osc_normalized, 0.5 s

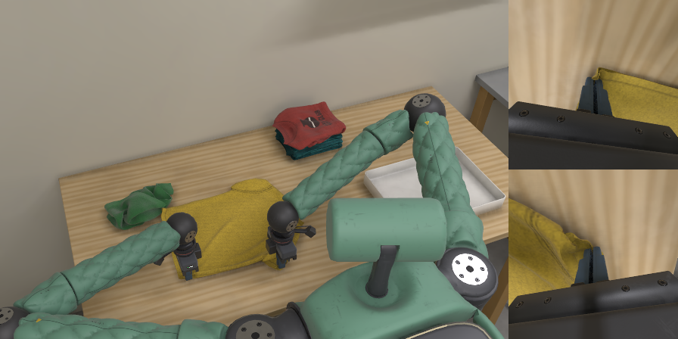R 498 7 15, 0 0 -100, -100 -1 0, 3. L 558 281 14, 0 0 -100, 100 0 0, 3. Base. Camera -457 446 1389, 68 -25 -68, -36 -93 -1

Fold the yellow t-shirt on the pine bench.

[-0.028, -0.022, 0.072, -0.003, -0.002, -0.013, 0.92, 0.007, 0.002, -0.001, 0.000, 0.000, 0.000, 0.92, 0.000, 0.000, 0.000]
